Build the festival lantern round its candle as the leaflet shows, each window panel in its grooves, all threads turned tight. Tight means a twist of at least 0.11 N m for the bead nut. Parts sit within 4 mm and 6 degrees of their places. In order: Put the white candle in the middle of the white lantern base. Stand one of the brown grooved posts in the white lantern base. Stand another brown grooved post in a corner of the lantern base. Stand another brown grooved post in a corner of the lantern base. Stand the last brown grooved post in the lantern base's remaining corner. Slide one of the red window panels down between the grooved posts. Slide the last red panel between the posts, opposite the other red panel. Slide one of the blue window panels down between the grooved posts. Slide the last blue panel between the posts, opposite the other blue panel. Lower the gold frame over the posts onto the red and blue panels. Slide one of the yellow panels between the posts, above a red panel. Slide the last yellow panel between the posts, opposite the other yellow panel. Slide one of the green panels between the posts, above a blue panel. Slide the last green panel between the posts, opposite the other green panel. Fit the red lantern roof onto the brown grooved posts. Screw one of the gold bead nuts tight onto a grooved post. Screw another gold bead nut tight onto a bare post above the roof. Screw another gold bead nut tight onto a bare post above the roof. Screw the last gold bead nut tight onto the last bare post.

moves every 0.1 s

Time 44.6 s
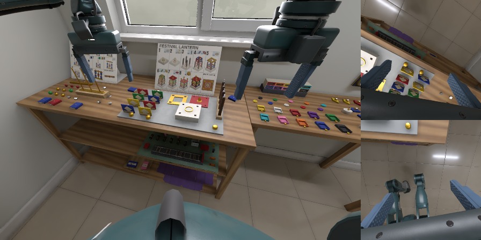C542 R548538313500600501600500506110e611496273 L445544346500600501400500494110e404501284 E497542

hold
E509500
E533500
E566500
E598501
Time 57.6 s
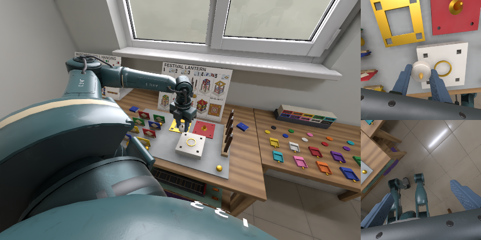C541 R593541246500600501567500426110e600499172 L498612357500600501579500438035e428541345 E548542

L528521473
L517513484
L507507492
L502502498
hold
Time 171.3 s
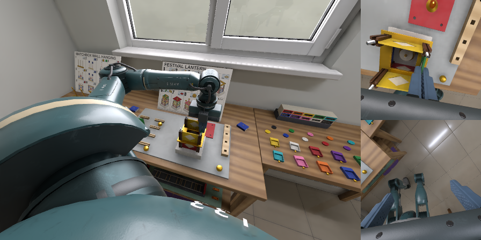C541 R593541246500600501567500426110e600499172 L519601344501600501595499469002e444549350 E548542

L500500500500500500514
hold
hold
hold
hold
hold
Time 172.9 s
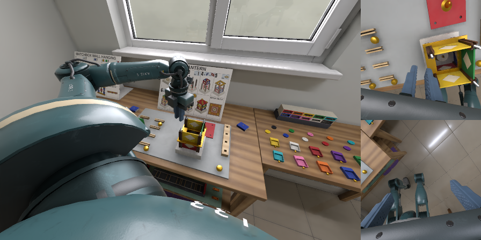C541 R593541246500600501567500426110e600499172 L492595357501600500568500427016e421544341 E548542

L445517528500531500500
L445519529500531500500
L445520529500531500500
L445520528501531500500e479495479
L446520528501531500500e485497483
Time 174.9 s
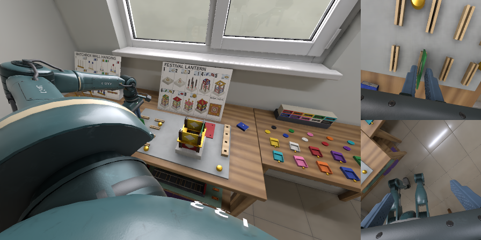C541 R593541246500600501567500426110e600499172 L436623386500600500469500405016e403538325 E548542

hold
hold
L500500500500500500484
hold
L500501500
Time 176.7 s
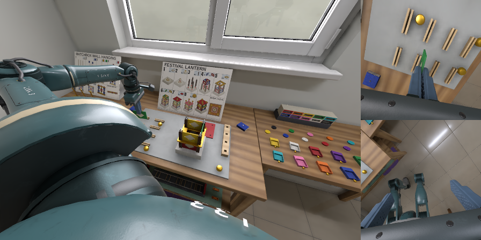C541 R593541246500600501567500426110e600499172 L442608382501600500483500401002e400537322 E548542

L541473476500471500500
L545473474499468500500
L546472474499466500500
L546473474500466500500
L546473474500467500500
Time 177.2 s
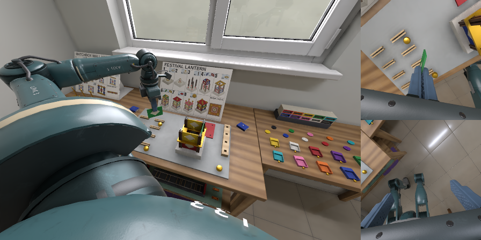C541 R593541246500600501567500426110e600499172 L466593369500600501541501409002e404538326 E548542

L546474474499467499500
L546476474499466499500
L546479474500467500500
L543486476500469500500
L538493479499472499500
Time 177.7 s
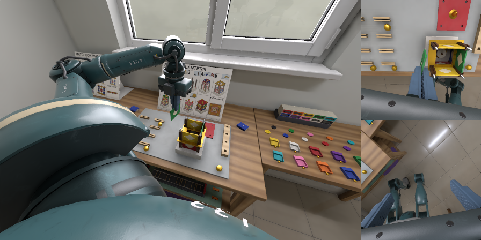C541 R593541246500600501567500426110e600499172 L493581354501600501589500454002e419542340 E548542

L527499484499479499500
L517504490500487500500
L508509495500494500500
L502511499
L499507500
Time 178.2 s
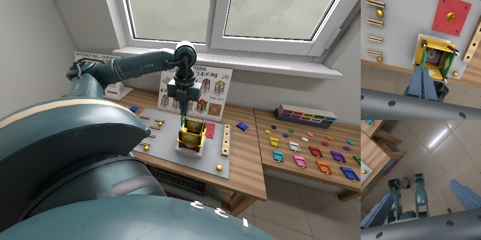C541 R593541246500600501567500426110e600499172 L500584350501600501595499469002e426544344 E548542

L500503500
L500501500
hold
hold
L500502500
L500504500
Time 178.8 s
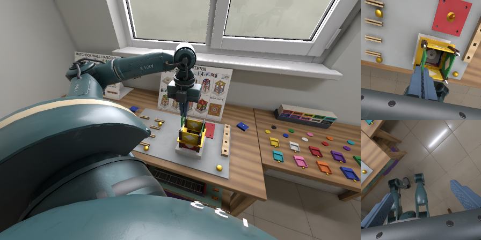C541 R593541246500600501567500426110e600499172 L500585350501600501595499469002e426544344 E548542

L500505500
L500506500
L500506500
L500505500
L499505500
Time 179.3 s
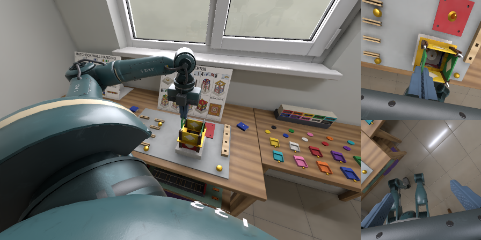C541 R593541246500600501567500426110e600499172 L500588350501600501595499469002e425545344 E548542

L499505500
L500505500
L501505500
hold
hold
hold
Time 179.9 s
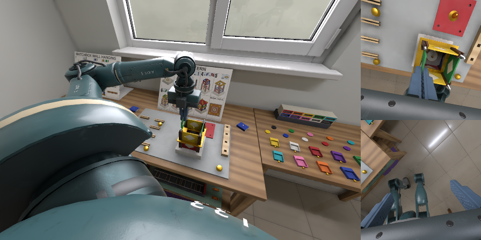C541 R593541246500600501567500426110e600499172 L500590350501600501595499469002e425545343 E548542

L500505500
L500510500
L500517500
L500522500
L500520500
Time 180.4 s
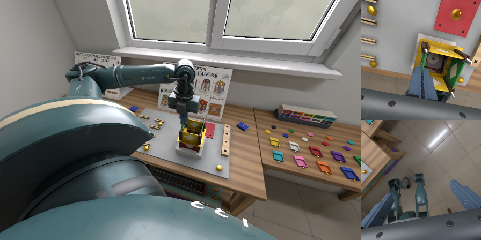C541 R593541246500600501567500426110e600499172 L500597350501600501595499469002e425546343 E548542

L500515500
L500509500
L500504500
hold
hold
L500500500
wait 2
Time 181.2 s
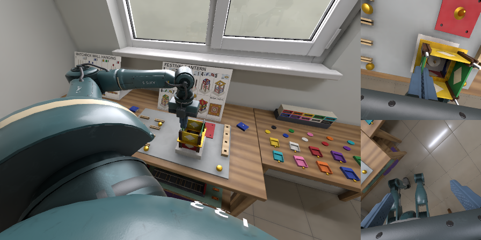C541 R593541246500600501567500426110e600499172 L500601350501600501595499469002e424547343 E548542

hold
L500500500500500500514
hold
hold
hold
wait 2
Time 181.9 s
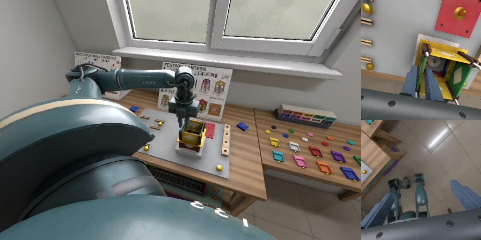C541 R593541246500600501567500426110e600499172 L500601350501600501595499469016e424547343 E548542

L501485501
L503469503
L508463507
L515466513500500500516
L522481519
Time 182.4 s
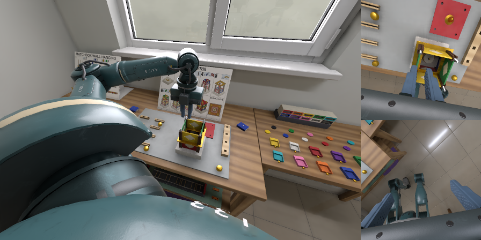C541 R593541246500600501567500426110e600499172 L503587353501600501595499469020e429546346 E548542

L526498523
L528516525
L529530526
L529544526500500500500
L528554525
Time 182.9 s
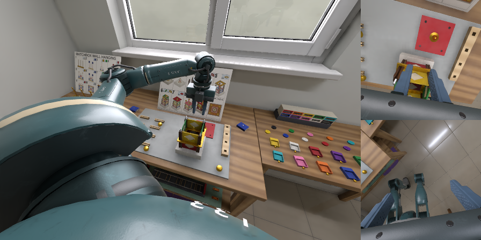C541 R593541246500600501567500426110e600499172 L518597367501600500595499469032e445552351 E548542

L526556524
L523550521e528515501
L517537516
L511522510
L504511504
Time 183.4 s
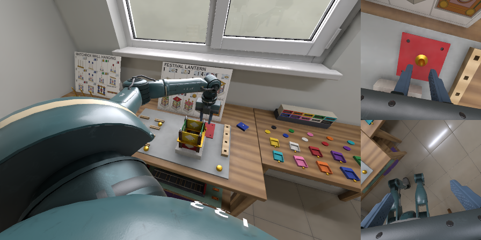C541 R593541246500600501567500426110e600499172 L529618376500600500595500469032e458560351 E548542

hold
L500501501500500500500
hold
hold
L500503499
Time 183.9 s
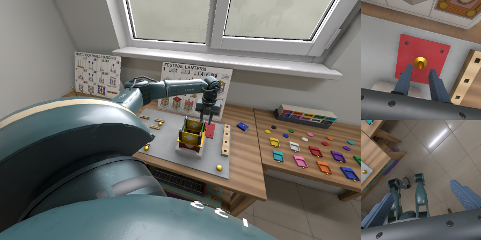C541 R593541246500600501567500426110e600499172 L529620377500600500595500469032e459560351 E548542

L500508499
L499517499
L499521500
L500517500
L500510500500500500468
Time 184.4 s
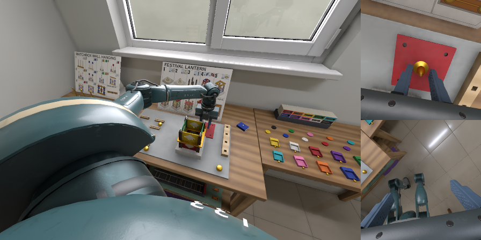C541 R593541246500600501567500426110e600499172 L529627377500600500595500469032e459563350 E548542

L500504500
L500502500
hold
hold
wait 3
L500494500
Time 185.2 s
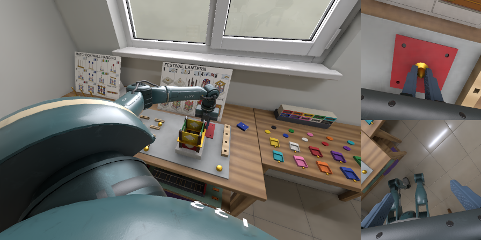C541 R593541246500600501567500426110e600499172 L529629377500600500595500469015e460564350 E548542

L500484500
L500469501
L500456500
L500447500
L499444500
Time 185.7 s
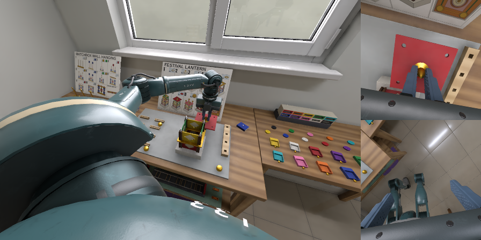C541 R593541246500600501567500426110e600499172 L529611377501600500595500469015e458557351 E548542

L497443496
L493445489500500501500
L485454478
L479465469500500500500
L474479463
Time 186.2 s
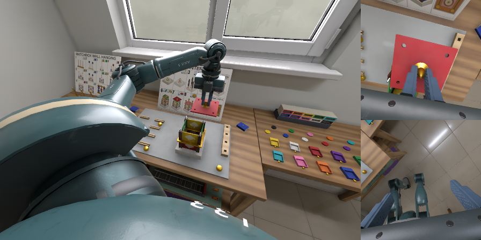C541 R592541246500600501567500426110e600499172 L523584368501600501595500469015e452548352 E548542

L473492460
L474506460
L477515465
L482518474
L489517483
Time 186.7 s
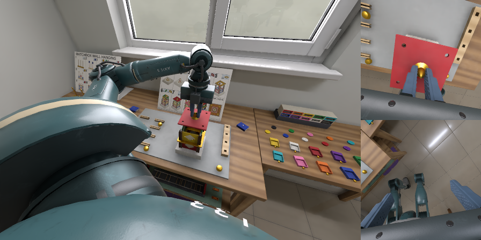C541 R593541246500600501567500426110e600499172 L510587349501600501595500469015e437548349 E548542

L495511492
hold
hold
hold
L500501500500500499500
L500503499
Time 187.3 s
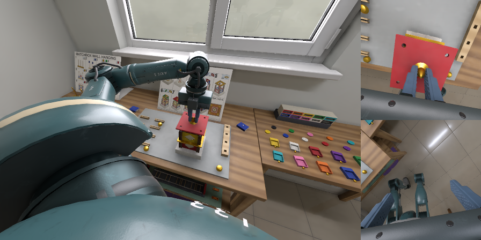C541 R593541246500600501567500426110e600499172 L509589347501600500595499469015e435549348 E548542

L500505499500500499500
L501505500
L500505500
L500505500
L500505500
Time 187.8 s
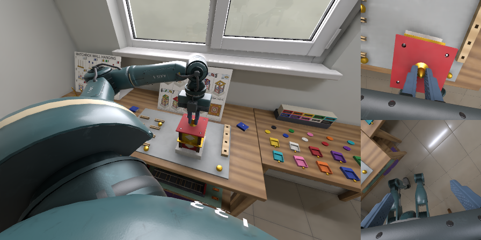C541 R593541246500600501567500426110e600499172 L509592347502600501595498469015e434549347 E548542

L500505500
L500505500
L500505500
L500504500
hold
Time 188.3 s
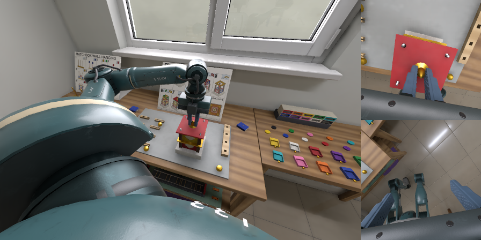C541 R593541246500600501567500426110e600499172 L509594347501600501595499469015e434550347 E548542

hold
L500500500
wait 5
L500500500500500500515
hold
hold
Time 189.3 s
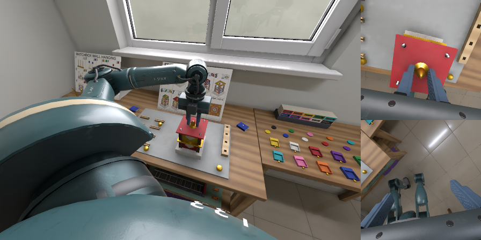C541 R593541246500600501567500426110e600499172 L509594347502600501595499469030e434550347 E548542

hold
hold
hold
L500486500
L501473500
L504476496
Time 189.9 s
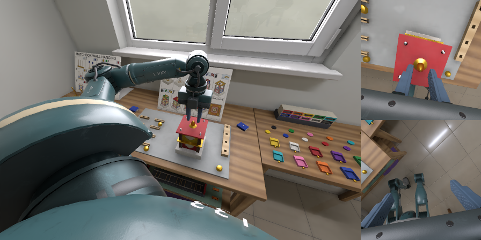C541 R593541246500600501567500426110e600499172 L510587346502600501595498469030e435549348 E548542

L509487490500500500508
L518494482
L526498474
L531502469500500501500
L533506466
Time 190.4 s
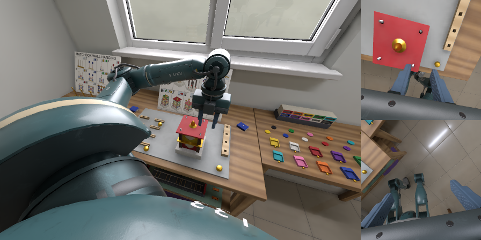C541 R593541246500600501567500426110e600499172 L522585334501600501595499469038e449551351 E548542

L533518466
L532532466
L527546471499500500500
L521555478e522524493
L512557487
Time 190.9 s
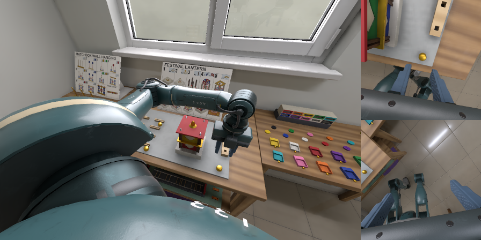C541 R593541246500600501567500426110e600499172 L537608319500600500595500469038e469561350 E548542

L505552495
L501538499
L500523500
L500511500
hold
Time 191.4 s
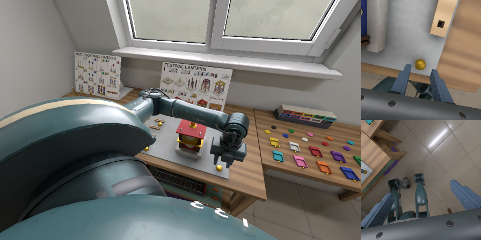C541 R593541246500600501567500426110e600499172 L538623318500600500595500469038e469569348 E548542

hold
hold
L500504500
L499509500
L499517499
L500521500
